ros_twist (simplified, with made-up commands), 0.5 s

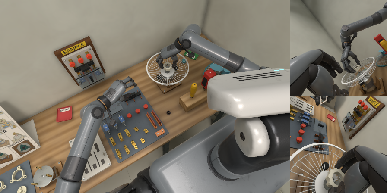R 573 -222 160, 0 0 -100, 54 84 0, 42, tips 16 16 123, 26 74 125, 6 75 124, -14 42 56. L 510 27 220, 24 -64 -73, -25 69 -68, 40, tips 17 -18 124, 26 -75 125, 6 -75 124, -13 -40 67. Base. Camera 58 140 928, 47 -18 -87, -50 -86 -9

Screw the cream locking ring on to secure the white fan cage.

right_twist: {linear: {x: 0.001, y: 0.001, z: -0.051}, angular: {x: 0.00, y: 0.00, z: 0.00}}
right_gripper: {position: 0.027}
right_thumb: {thumb_x: 0.000, thumb_y: 0.000, thumb_z: 0.000}
right_index: {index_x: 0.000, index_y: 0.000, index_z: 0.000}
right_middle: {middle_x: 0.000, middle_y: 0.000, middle_z: 0.000}
right_ring: {ring_x: 0.000, ring_y: 0.000, ring_z: 0.000}
left_twist: {linear: {x: 0.000, y: 0.000, z: 0.000}, angular: {x: 0.00, y: 0.00, z: 0.00}}
left_gripper: {position: 0.040}
left_thumb: {thumb_x: 0.000, thumb_y: 0.000, thumb_z: 0.000}
left_index: {index_x: 0.000, index_y: 0.000, index_z: 0.000}
left_middle: {middle_x: 0.000, middle_y: 0.000, middle_z: 0.000}
left_ring: {ring_x: 0.000, ring_y: 0.000, ring_z: 0.000}
cmd_vel: {linear: {x: 0.000, y: 0.000}, angular: {z: 0.000}}
